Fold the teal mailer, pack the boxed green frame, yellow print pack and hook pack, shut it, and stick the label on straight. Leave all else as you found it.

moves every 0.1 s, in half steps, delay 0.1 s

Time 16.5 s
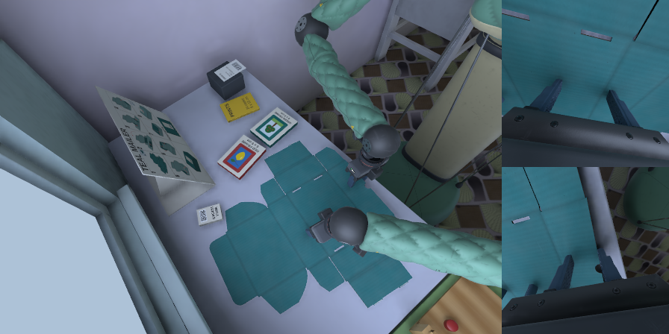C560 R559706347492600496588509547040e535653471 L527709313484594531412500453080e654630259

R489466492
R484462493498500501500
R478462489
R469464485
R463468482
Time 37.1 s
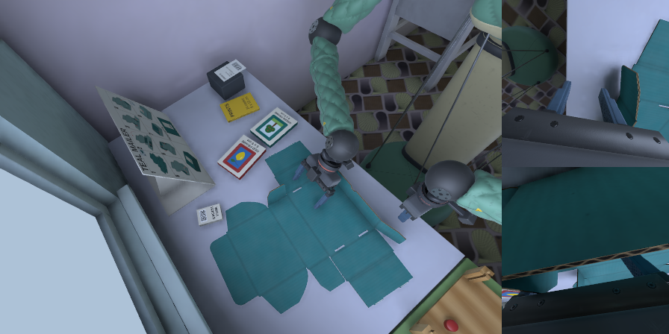C560 R518709340456587476548500413109e549663479 L589699315500600500412500452050e687616241

Le468454483
Le469456485
Le467454486
Le465454487
Le465454490
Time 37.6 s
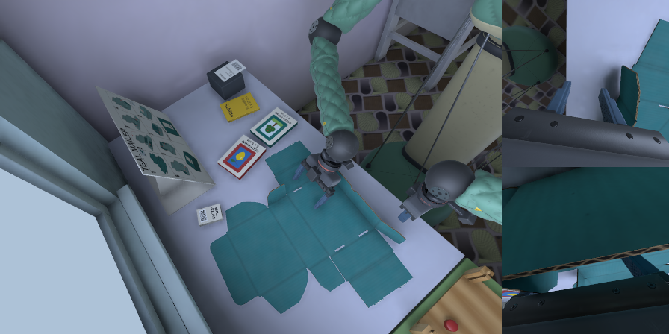C560 R518709340456587476548500413109e549663479 L589699315500600500413500452050e679604237

Le463454491
Le464454492
Le462452493
Le461452496
Le462454498
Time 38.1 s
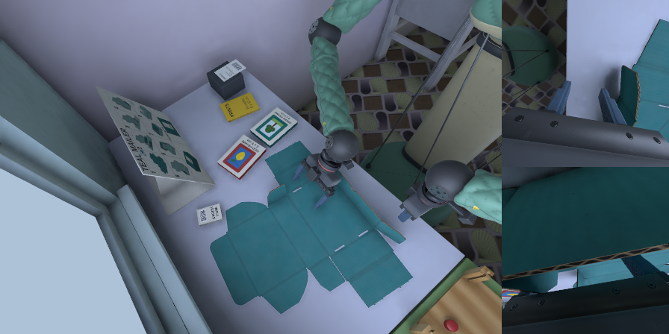C560 R518709340456587476548500413109e549664479 L589699315500600500412500452050e670591234

hold
Le487488501
hold
hold
hold
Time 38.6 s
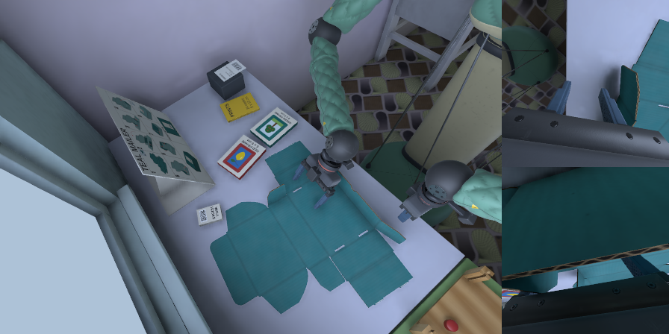C560 R518709340456587476548500413109e549663479 L589698315500600500412500452050e667586234

L492500482
L483502461
L475500450
L467498448
L457498455
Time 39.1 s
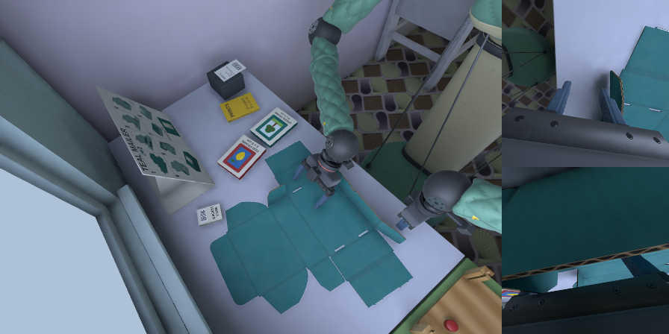C560 R518709340456587476548500413109e549663479 L585699306500600500412500452050e668584233

L445498466e472494506
L439498485e457498512
L436496501500500500508e444504519
L443498520e444510522
L450498537e442508523
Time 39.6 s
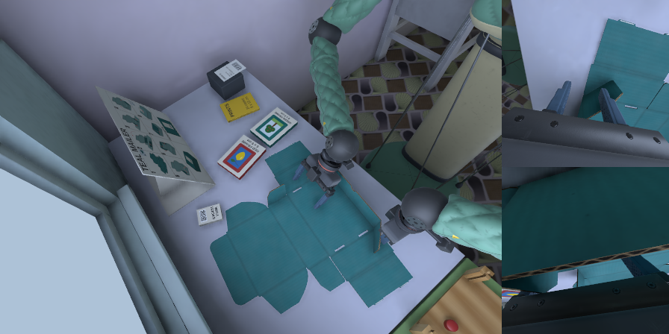C560 R518709340456587476548500413109e549663479 L570699301501600501412501452055e658584237

L462498546
L469496551498500501483
L475498550
L482498546501502502469
L491498542
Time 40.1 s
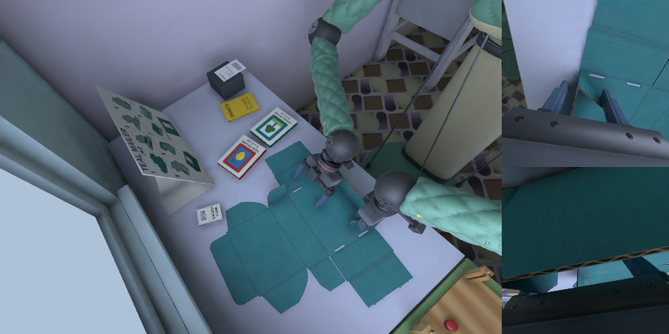C560 R518709340456587476548500413109e549663479 L560699314500600500412500452041e646587242

L497498536500500500484
L503498526
L502498517
L505500509
L504498503500500500523
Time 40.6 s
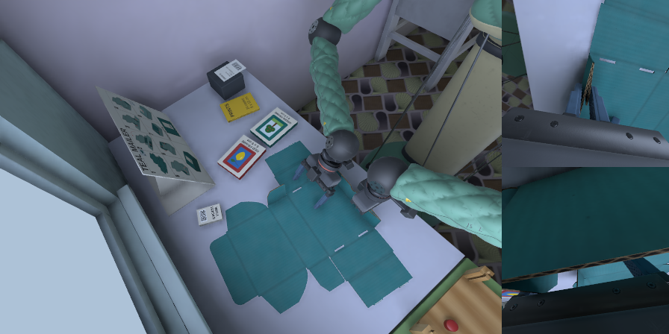C560 R518709340456586476548500413109e549663479 L559699321500600500412500452015e643589244

L503490496
L499478487500500500537
L497462479e508474489
L497452470500496500484e511468487
L487456448500476500500e523474483
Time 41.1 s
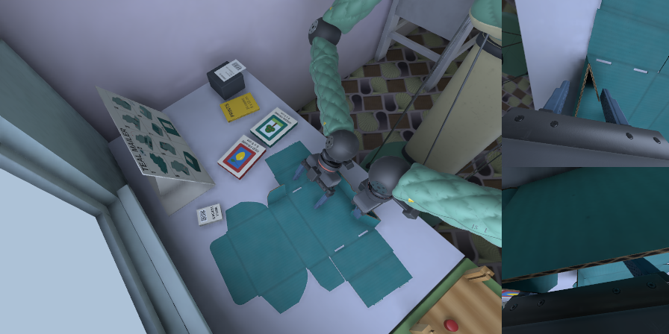C560 R518709340456587476548500413109e549663479 L559693317500600500413500451056e645583242

L477468428500452500500e526490486
L470484425500440500500e520502491
L468498433500438500500e512514498
L465504437500436500500e507518501
L465506437500436500500e499512503
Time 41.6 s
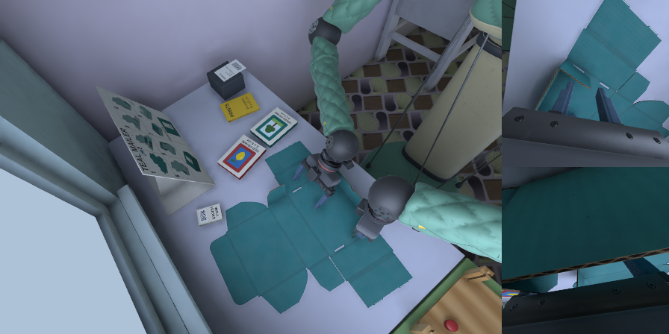C560 R518709340456587476548500413109e549663479 L551688299500600500446500416040e650583239

L467508440501440502500
L468508442501440502500
L468514447503438501500
L464520451505438502500e492528511
L465526458508440502500e489530513
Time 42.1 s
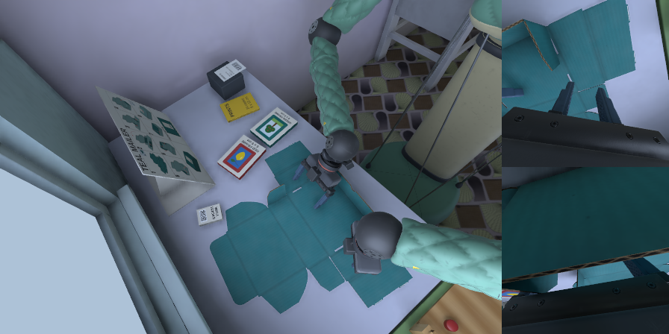C560 R518709340456587476548500413109e549663480 L542691283499600502502502400040e651588240

L465530462511442503500e492534514
L469536469508450502500
L478544476505462502500
L486542487504478503500
L498538496
